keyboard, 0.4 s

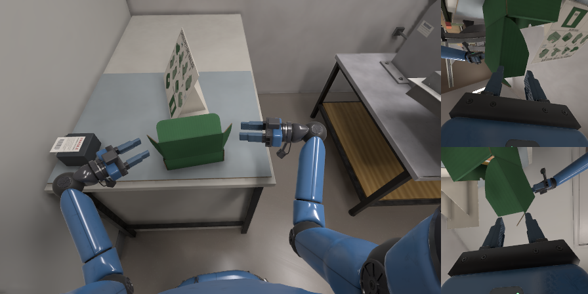R 78 539 467, -98 12 15, -16 -14 -98, 45. L -265 566 415, 76 9 65, -63 -19 76, 45. Base. Camera 763, 0 80 60, 100 0 0

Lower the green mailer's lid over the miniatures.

R> a13 f24 w13 i17 e7 l2
